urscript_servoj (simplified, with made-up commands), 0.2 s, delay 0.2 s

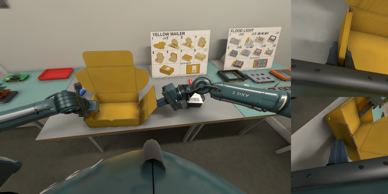R joints 75 47 -90 110 -69 39 -126, 421 -21 889, 2 80 -60, 15 59 79, 0. L joints 46 69 -65 129 38 -73 67, 437 286 825, 54 7 -84, 9 -100 -3, 10. Torso joints 331. Base. Head 3 46. Camera 107 2 1261, 70 4 -71, 5 -100 0
right: servoj([1.3155, 0.8245, -1.5625, 1.9141, -1.2044, 0.6766, -2.1947])
right: rq_move(255)
left: servoj([0.8032, 1.2073, -1.1268, 2.2436, 0.6621, -1.2758, 1.1644])
left: rq_move(232)
set_torso([0.331])
set_base([0.000, 0.000, 0.0000])
set_head([0.0500, 0.7979])

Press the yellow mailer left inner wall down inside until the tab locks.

right: servoj([1.4546, 0.9467, -1.5900, 1.9826, -1.2108, 0.7675, -1.7937])
left: servoj([0.7759, 1.1909, -1.1511, 2.2081, 0.6027, -1.2450, 1.1735])
left: rq_move(238)
set_torso([0.330])
set_base([0.000, 0.000, -0.0004])
set_head([0.0487, 0.7976])
